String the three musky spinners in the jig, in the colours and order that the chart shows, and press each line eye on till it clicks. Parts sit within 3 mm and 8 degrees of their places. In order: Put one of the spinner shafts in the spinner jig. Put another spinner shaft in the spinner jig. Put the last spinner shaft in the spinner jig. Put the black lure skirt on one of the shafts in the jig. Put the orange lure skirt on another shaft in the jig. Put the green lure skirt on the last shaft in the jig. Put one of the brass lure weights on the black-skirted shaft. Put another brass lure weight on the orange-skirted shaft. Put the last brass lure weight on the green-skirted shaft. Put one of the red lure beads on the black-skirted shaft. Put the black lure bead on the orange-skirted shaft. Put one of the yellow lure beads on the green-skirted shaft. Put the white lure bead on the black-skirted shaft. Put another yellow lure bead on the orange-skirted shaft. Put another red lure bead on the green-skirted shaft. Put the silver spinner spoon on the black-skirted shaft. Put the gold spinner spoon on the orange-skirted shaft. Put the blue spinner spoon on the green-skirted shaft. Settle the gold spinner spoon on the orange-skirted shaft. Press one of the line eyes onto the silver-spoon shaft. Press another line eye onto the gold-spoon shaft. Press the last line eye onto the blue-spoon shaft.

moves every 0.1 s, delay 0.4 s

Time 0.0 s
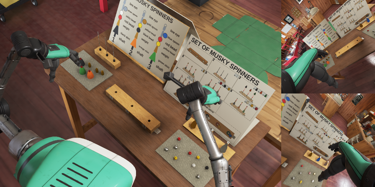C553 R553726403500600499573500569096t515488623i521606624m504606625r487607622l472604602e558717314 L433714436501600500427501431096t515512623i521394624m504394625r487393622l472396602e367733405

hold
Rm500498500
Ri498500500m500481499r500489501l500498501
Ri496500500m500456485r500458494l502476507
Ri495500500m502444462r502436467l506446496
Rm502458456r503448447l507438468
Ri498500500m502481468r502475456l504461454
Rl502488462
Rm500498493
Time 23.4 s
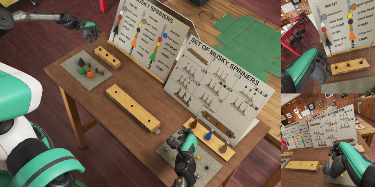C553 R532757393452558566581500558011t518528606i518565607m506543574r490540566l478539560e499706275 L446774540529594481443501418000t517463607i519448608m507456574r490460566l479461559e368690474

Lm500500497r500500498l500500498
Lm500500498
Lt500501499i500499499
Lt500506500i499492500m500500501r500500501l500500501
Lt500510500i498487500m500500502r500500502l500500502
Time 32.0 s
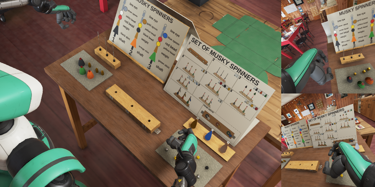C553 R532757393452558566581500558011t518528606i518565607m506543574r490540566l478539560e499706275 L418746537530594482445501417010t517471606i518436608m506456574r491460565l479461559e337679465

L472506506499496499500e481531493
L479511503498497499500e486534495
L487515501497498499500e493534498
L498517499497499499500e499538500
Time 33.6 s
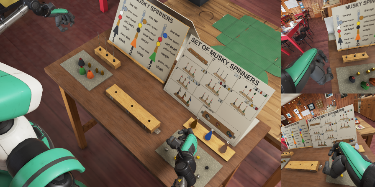C553 R532757393452558566581500558011t518528606i518565607m506543574r490540566l478539560e499706275 L417753541533592478447499415010t517471606i518436608m506456574r491460565l479461559e336722465

hold
hold
hold
L502501500
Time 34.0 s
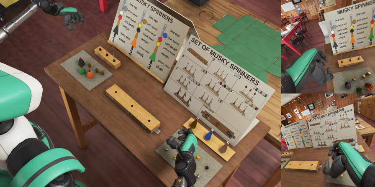C553 R532757393452558566581500558011t518528606i518565607m506543574r490540566l478539560e499706275 L426751539531593479444500417010t517471606i518436608m506456574r491460565l479461559e343724468

L506503500
L515514500
L522526501
L528538501
L529543501
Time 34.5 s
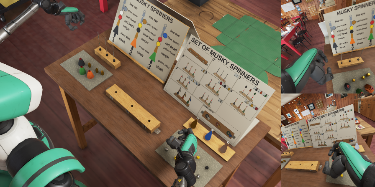C553 R532757393452558566581500558011t518528606i518565607m506543574r490540566l478539560e499706275 L427750539531593479444500417010t517471606i518436608m506456574r491460565l479461559e344724468

L529546501501500500500
L526543501
L519533500501500500500
L512522500
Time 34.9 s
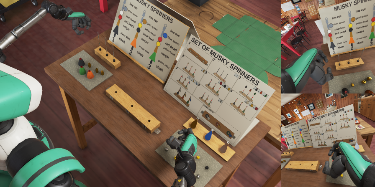C553 R532757393452558566581500558011t518528606i518565607m506543574r490540566l478539560e499706275 L435760540531592478444500417010t517471606i518436608m506456574r491460565l479461559e350728468

L505511501
hold
hold
hold
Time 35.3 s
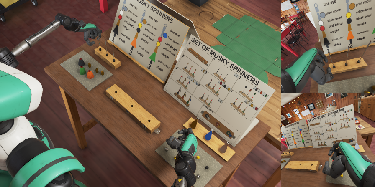C553 R532757393452558566581500558011t518528606i518565607m506543574r490540566l478539560e498706275 L446777540531593478443500418010t517471606i518436608m506456574r491460565l479461559e361734467

L501505499
L503511498
L505517497e504503499
L506518497
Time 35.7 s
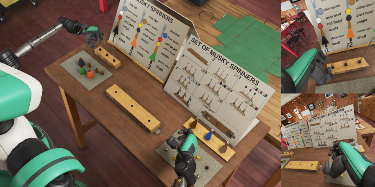C553 R532757393452558566581500558011t518528606i518565607m506543574r490540566l478539560e499706275 L447780540531593479443500418010t517471606i518436608m506456574r491460565l479461559e363735467

L505515497
L503510497
L501504499
L500502499
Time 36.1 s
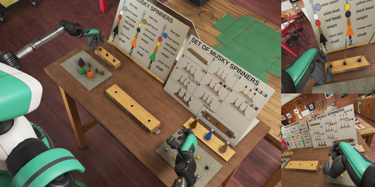C553 R532757393452558566581500558011t518528606i518565607m506543574r490540566l478539560e499706275 L449785539531593479443500418010t517471606i518436608m506456574r491460565l479461559e364736466

hold
Lt500498500i500502500
Lt500496500i500505500
hold
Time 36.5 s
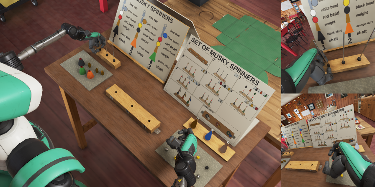C553 R532757393452558566581500558011t518528606i518565607m506543574r490540566l478539560e499706275 L450788539531593479443500418009t517470606i518436608m506456574r491460565l479461559e365737466

Lt500496500i500505500
Li501505500
hold
Lt500503500i501504500
Lt500501500i500501500
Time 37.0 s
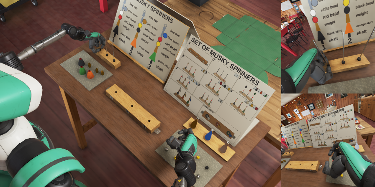C553 R532757393452558566581500558011t518528606i518565607m506543574r490540566l478539560e499706275 L450788538531593479443500417004t518467606i518439607m506456574r491460565l479461559e365737466

Lt500498499i500502499m500500498r500500499l500500498
Lt500495498i500503498m500500497r500500497
Lm500500497l501500497
L500501500t501495498i501505498m500500497r500500497
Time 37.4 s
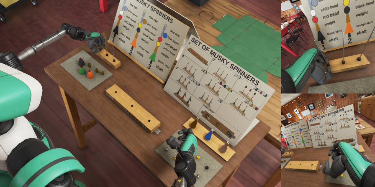C553 R532757393452558566581500558011t518528606i518565607m506543574r490540566l478539560e499706275 L450788538531593479444501417002t518467606i519443608m506456574r491460565l479461559e365737466

L500501500m500500497r500500497l501499497
Lm500500497
Lm500500497r500500497l500500498
L500500500m500500497r499500497l500500498
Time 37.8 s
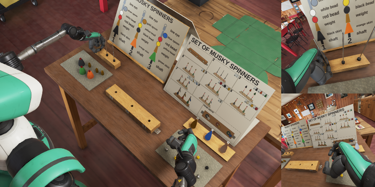C553 R532757393452558566581500558011t518528606i518565607m506543574r490540566l478539560e499706275 L450788538531593479443500418001t518465605i519443607m506456572r491460563l479461557e365738466

L500494500
L500486500m500500497r500499498l500499498
L500477500t500497499i500503498m500500497
L499473499t500499500i500502499m500499498r500498500l500499499
